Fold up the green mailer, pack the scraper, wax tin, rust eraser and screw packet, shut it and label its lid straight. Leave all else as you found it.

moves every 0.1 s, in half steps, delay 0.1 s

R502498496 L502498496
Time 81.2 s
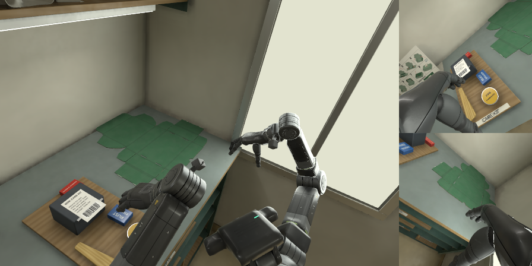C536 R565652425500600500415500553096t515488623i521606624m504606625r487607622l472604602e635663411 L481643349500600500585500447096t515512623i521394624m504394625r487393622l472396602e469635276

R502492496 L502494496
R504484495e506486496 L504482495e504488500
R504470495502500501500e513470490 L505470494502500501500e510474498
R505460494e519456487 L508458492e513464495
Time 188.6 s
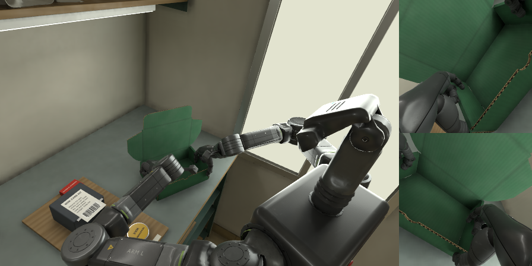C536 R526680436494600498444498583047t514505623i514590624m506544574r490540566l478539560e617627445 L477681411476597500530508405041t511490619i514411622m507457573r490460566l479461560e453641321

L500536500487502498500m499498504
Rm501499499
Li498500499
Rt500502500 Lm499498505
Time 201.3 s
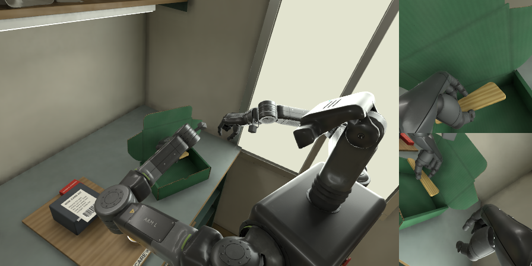C536 R549652459489598517412483543014t515526624i515567626m506544574r490540566l478539560e654613437 L493670435512599512572500431018t515477624i515432626m506455563r490457556l478458551e463636345

L497592494t502483496i502517495e509544486
L499572496t501488497i501512497m500499499e508534488
L500544497t501491498i501509498
L500520497t501489498i502510498
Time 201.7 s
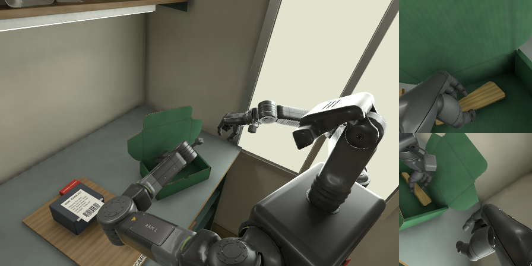C536 R548651459489598517412483543014t515526624i515567626m506544574r490540566l478539560e654614437 L493687435512599512573500432019t515477625i515432626m506455563r490457556l478458551e465644343

L500512497t501490498i502509498m500500501
Li501509498
Lt501489498i501510498
Lt500487497i501512497
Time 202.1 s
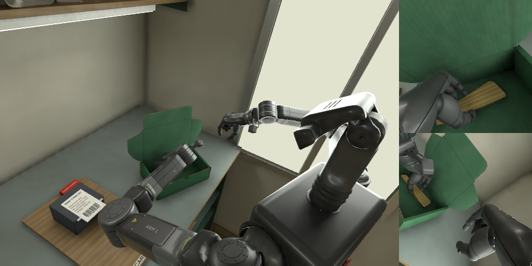C536 R549651459489598517412482543014t515526624i515567626m506544574r490540566l478539560e654613437 L493689435512598513573500431020t515478625i515432626m506455563r490457556l478458551e465645343

Lt501485497i502513497
Lt501483496i502515496
Lt501491499i501508499
Lt500501500i499500500
L499502496i500499500
L499500496t500502500i500498500
L499494496t500502500i500497500
L499486496t500503500i500497500
L500466497t500508500i500490500m500501504r500501502l501502502
L500442497t500512500i500487500m500500506r500502506l500501503
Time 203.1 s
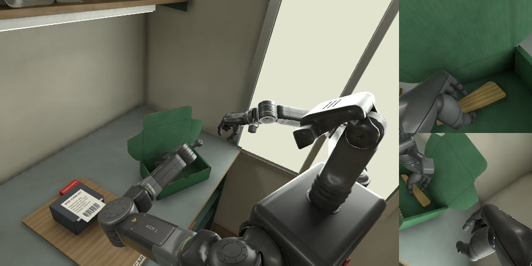C536 R549651459489598517412483543014t515526624i515567626m506544574r490540566l478539560e654614437 L493688435512599512573500432024t515481625i515428626m506455563r490457556l478458551e465645343

L500418497t500515500i500484500m500500506r500501505l501502505
L500398497t500517500i500484500m500500505r500501503l500501503e489450515
L499386493500504500500t500517499i500483499m500501504r500500502l500500502e487440515
L496386484500508500500m500501504r500500502l500500502e481442503
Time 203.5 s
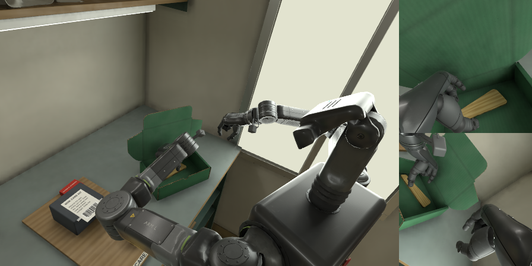C536 R549651459489598517412483543014t515526624i515567626m506544574r490540566l478539560e654614437 L493674435512598513573500432050t515497625i515410626m506455570r490459562l478460556e464639345

L491406467500518503500r500500502
L486446450500528503500r500500502
L484478436498536504500r500500502l501500501
L482492430498540504500l501500501
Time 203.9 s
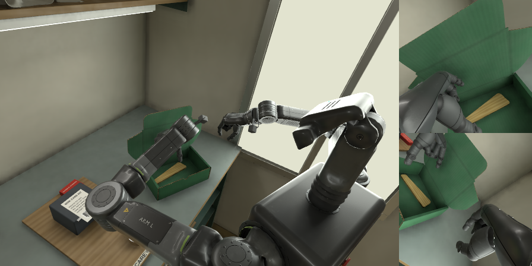C536 R549651459489598517412483543014t515526624i515567626m506544574r490540566l478539560e654614437 L492656430512599511565501424066t515509624i515399625m506456574r490459564l478460558e459630342

L484496430500540506500r500501501
L483498431501540504500r500501501l500501501
L486500431500540503500
L483498431498540504500
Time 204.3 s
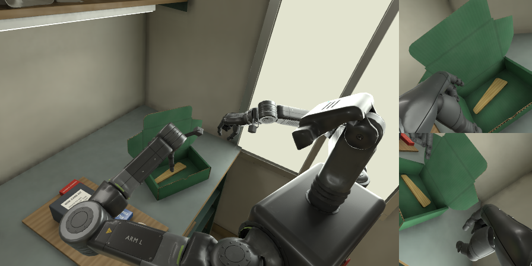C536 R548651459489598517412483543014t515526624i515567626m506544574r490540566l478539560e654614437 L488655416511599508542503409066t515509624i515399625m506456574r490460566l479461559e451630326

L483498431498540504500
L483498431498540504500e485488413
L486498431501538504500e491484416
L486498431500538506500
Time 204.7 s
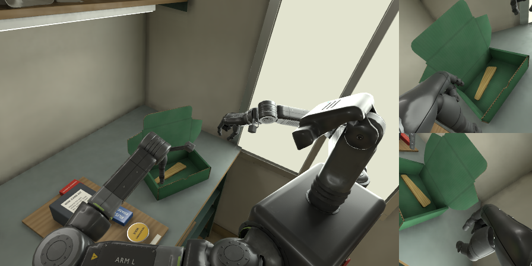C536 R548651459489598517412483543014t515526624i515567626m506544574r490540566l478539560e654614437 L484655403509599505515503401066t515509624i515399625m506456574r490460566l478461559e447629309

L484500430498540504500
L483498431498540504500
L483498431498540504500
L486498431498540504500
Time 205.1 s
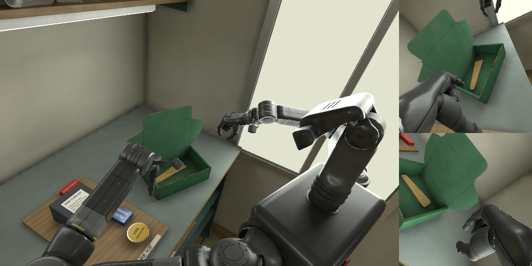C536 R548651459489598517412483543014t515526624i515567626m506544574r490540566l478539560e654614437 L480655389507600503488503401066t515509624i515399625m506456574r490460566l478461559e446627293

L486498431498540504500
L484498433500540506500
L483500431500540506500
L483500431498540504500
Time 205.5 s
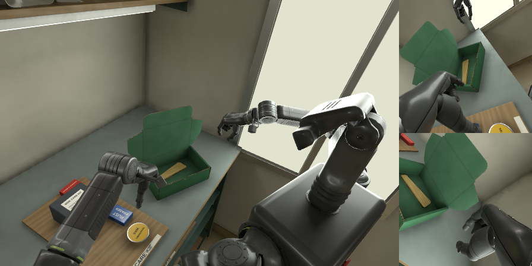C536 R548651459489598517412483543014t515526624i515567626m506544574r490540566l478539560e654614437 L477655376504600501462502408066t515509624i515399625m506456574r490460566l478461559e447624280

L486514434498538504500
L487536439498536504500
L489568453500528503500
L494594476499516501500
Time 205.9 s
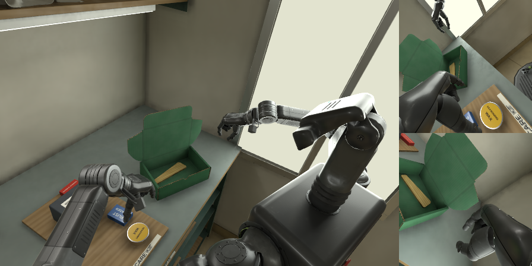C536 R548651458489598517412482543014t515526624i515567626m506544574r490540566l478539560e654614437 L473658363501600500439501421066t515509624i515399625m506456574r490460566l478461559e450621270

L499588493
L501548499
L500512500
hold
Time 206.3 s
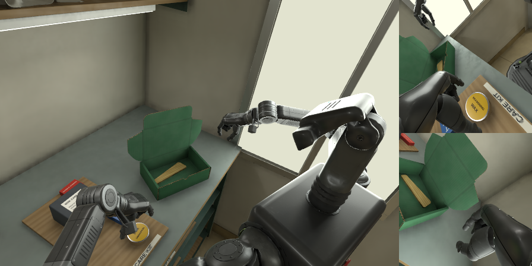C536 R548651458489598517412483543014t515526624i515567626m506544574r490540566l478539560e654614437 L472674360500600500434500425066t515509624i515399625m506456574r490460566l478461559e452623267

hold
L501518501t500492501i500507501
L501538501t500486501i500513501
L501550499t500487500i500512500
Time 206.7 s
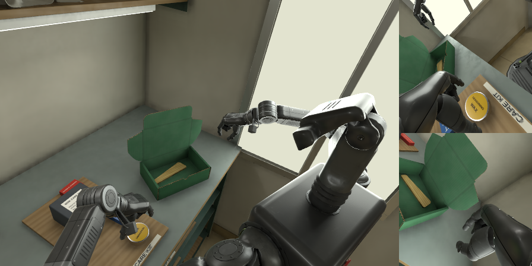C536 R548651458489598517412482543014t515526624i515567626m506544574r490540566l478539560e654614437 L472674360500600500434500425064t515507624i515400625m506456574r490460566l478461559e452624267

L500548500t500490500i500509500
L501538499t500500499i500499500
L503528500t500494500i501506500m500500499r500500499
L500514500t500490500i501509500m500500497r500500498l501499498
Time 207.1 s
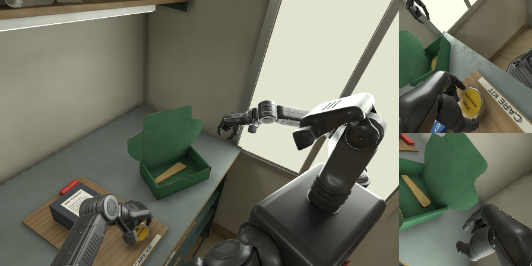C536 R548651458489598517412483543014t515526624i515567626m506544574r490540566l478539560e654614438 L473684360500600499434500425045t515494624i515412626m506456574r490460566l478461559e452626268

Lt501489500i501510500r500500497
L500496500t500488500i500510500m500500497r500500497l501500497
L500488500t500487500i500512500m500500497r500500497l500500498
L500472500t501486500i501513500m500500497r500500497l500500498
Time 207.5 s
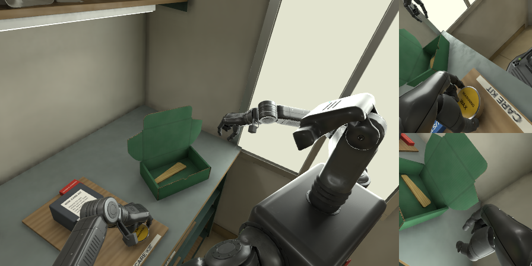C536 R548651458489598517412482543014t515526624i515567626m506544574r490540566l478539560e654614437 L473686360500600500434500425044t515494624i515413626m506456571r490460563l479460557e452627268

L500456500t501485499i501515499m500500497r500500497l500500498
L501444499
L503442500t501483499i501517499m500500497r500499498l500499498
L501458501t501481499i501518499m500500497r500499498l500499498
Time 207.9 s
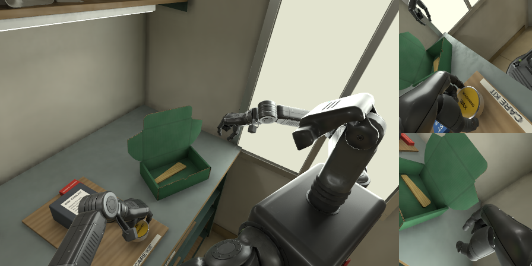C536 R548651458489598517412483543014t515526624i515567626m506544574r490540566l478539560e654614437 L472678360500600500434500425043t515493624i515414626m506456567r491460560l479461554e452625267

L500482500
Lm500499498r499499498l500499498
hold
hold
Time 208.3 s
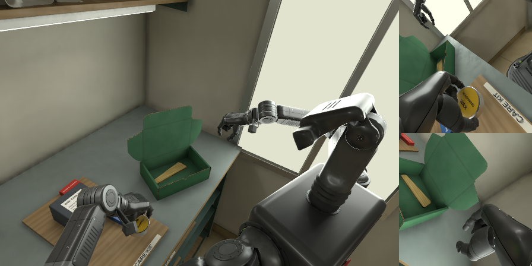C536 R548651458489598517412483543014t515526624i515567626m506544574r490540566l478539560e654614437 L473673360500600500434500425043t515493624i515414625m506455564r490459557l478459552e452624267

L503472503m500500499r500499499l500499499
L508446514500498500500e492488512
L525442545500492500500
L542462575500486500500
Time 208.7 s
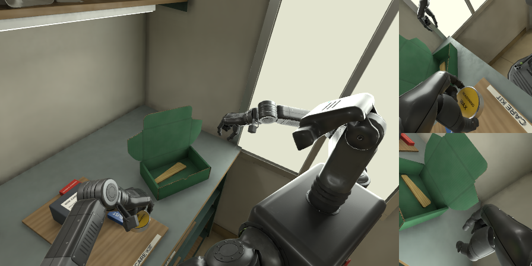C536 R548651458489598517412483543014t515526624i515567626m506544574r490540566l478539560e654614437 L473667362500600500435500424043t515493624i515414625m506455563r490458556l478458551e451623268

L554482597500484500500
L557490606501482501500
L557498606500480500500
L558498604500480500500
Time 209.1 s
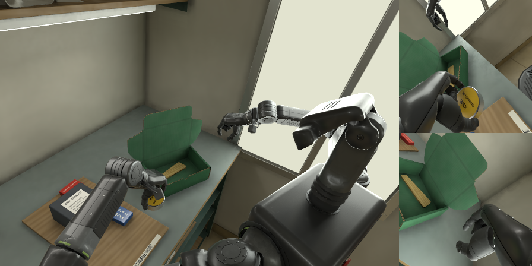C536 R548651459489598517412483543014t515526624i515567626m506544574r490540566l478539560e654614437 L484664380500600499444499417043t515493624i515414625m506455563r490458556l478458551e447628286

L558498604503482500500
L558498604503482500500
L555498604501480501500
L555498604500480500500e525502618
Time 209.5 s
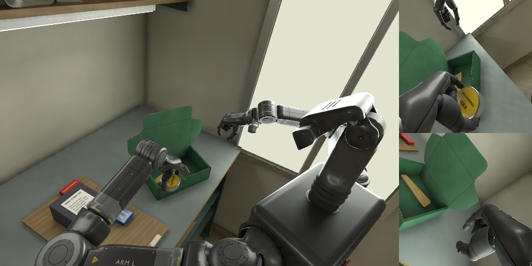C536 R548651459489598517412483543014t515526624i515567626m506544574r490540566l478539560e654614438 L496664401500600499455500411043t515493624i515414625m506455563r490458556l478458551e448633310

L557498606501480501500
L557500603503482500500
L557504600503482500500
L550514593501482501500
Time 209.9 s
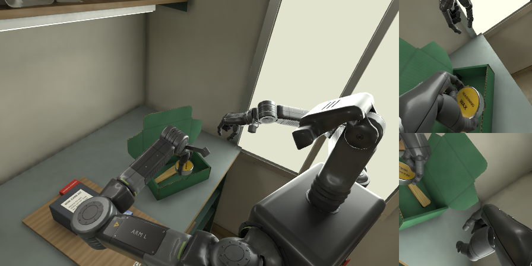C536 R549651459489598517412483543014t515526624i515567626m506544574r490540566l478539560e654614438 L508664422500600499467500406043t515493624i515414625m506455563r490458556l478458551e455633334

L537542569501486501500
L521572540
L507592513
L500592500e512544489
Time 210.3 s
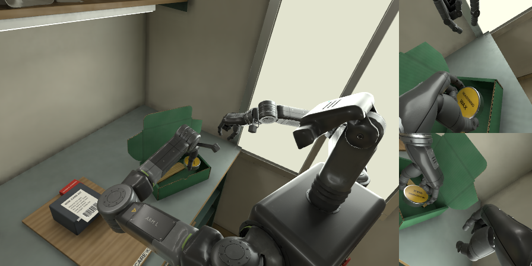C536 R549651459489598517412483543014t515526624i515567626m506544574r490540566l478539560e654614437 L515674434500600499474499403043t515493624i515414625m506455563r490458556l478458551e464637347

L496570496e506530489
L497544497
L500524497500498500500
L500512497
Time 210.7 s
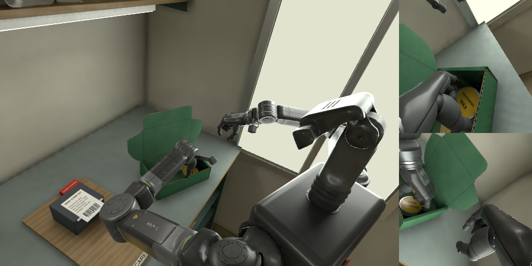C536 R548651459489598517412483543014t515526624i515567626m506544574r490540566l478539560e654614437 L515687434500600500474500403043t515493624i515414625m506455563r490458556l478458551e466644345

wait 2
Lt500486499i501513499r500499500
Lt500495500i500505500
Lt500501500i500499500r500501500
L499498499t500502500i500499500r500501500
Lt500502500i500499500
Lt500502500i500498500
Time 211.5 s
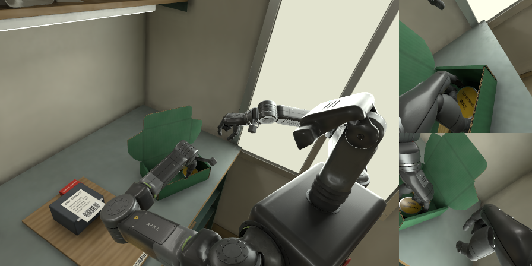C536 R549651459489598517412483543014t515526624i515567626m506544574r490540566l478539560e654614437 L515688434500600499475499403046t515495624i515411625m506455563r490458556l478458551e466645345

Lt500503500i500497500
Lt500503500m500500501r500500501l500500501
Lm500501505r500501502l500502504
Lm500501506r500501506l500501503
Lm500500506l500501504
L500496497m500500506
